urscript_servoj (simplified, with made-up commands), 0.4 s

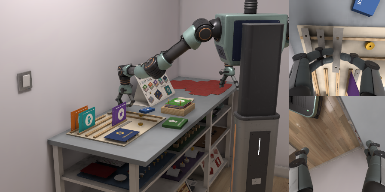R joints 44 -14 50 -14 -96 -16, 614 -120 118, -3 -8 -100, 91 41 -6, 126, tips 0 -81 142, 12 80 143, -12 80 143. L joints 16 46 57 45 -81 30, 447 610 59, 3 -1 -100, -60 -80 -1, 14, tips 0 16 129, 12 -15 130, -12 -15 131. Torso joints 816. Base. Camera -1787 769 741, 96 -12 -26, -12 -99 0
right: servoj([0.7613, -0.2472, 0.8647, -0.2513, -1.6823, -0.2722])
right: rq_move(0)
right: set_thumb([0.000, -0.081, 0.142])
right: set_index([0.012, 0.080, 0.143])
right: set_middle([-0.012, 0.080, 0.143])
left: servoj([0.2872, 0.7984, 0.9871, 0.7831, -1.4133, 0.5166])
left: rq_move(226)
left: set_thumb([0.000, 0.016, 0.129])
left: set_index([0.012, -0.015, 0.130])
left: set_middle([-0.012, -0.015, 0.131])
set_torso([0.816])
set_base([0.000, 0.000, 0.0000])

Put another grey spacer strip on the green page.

right: servoj([0.7620, -0.2472, 0.8629, -0.2514, -1.6812, -0.2718])
right: set_thumb([0.000, -0.080, 0.143])
left: servoj([0.2364, 0.7226, 1.2430, 0.7152, -1.5402, 0.4136])
left: rq_move(255)
left: set_thumb([0.000, 0.012, 0.127])
left: set_index([0.012, -0.013, 0.129])
left: set_middle([-0.012, -0.014, 0.129])
set_base([0.000, 0.000, -0.0005])
